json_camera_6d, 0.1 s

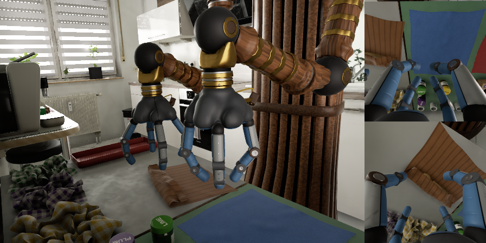R -76 100 744, 6 97 22, 29 20 -94, 129, tips 0 -75 179, 74 0 179, 0 74 179, -74 0 179. L 77 108 517, 5 97 22, 99 -2 -16, 40, tips 0 30 179, 30 -1 179, 0 -30 179, -30 0 179. Base. Camera 1100, -5 -97 -22
{"right": {"position": [-0.076, 0.100, 0.744], "rotation": [0.954, -0.117, 0.275, 0.294, 0.197, -0.935], "gripper": 0.129, "thumb": [0.000, -0.075, 0.179], "index": [0.074, 0.000, 0.179], "middle": [0.000, 0.074, 0.179], "ring": [-0.074, 0.000, 0.179]}, "left": {"position": [0.077, 0.108, 0.517], "rotation": [0.148, -0.224, 0.963, 0.987, -0.019, -0.156], "gripper": 0.040, "thumb": [0.000, 0.030, 0.179], "index": [0.030, -0.001, 0.179], "middle": [0.000, -0.030, 0.179], "ring": [-0.030, 0.000, 0.179]}, "base": [0.000, 0.000, 0.000]}

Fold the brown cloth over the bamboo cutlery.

{"right": {"position": [-0.073, 0.103, 0.741], "rotation": [0.974, -0.102, 0.200, 0.217, 0.202, -0.955], "gripper": 0.130, "thumb": [0.000, -0.074, 0.179], "index": [0.074, 0.000, 0.179], "middle": [0.000, 0.074, 0.179], "ring": [-0.075, 0.000, 0.179]}, "left": {"position": [0.077, 0.108, 0.517], "rotation": [0.148, -0.224, 0.963, 0.987, -0.019, -0.156], "gripper": 0.040, "thumb": [0.000, 0.030, 0.179], "index": [0.030, 0.000, 0.179], "middle": [0.000, -0.030, 0.179], "ring": [-0.030, 0.000, 0.179]}, "base": [0.000, 0.000, 0.000]}
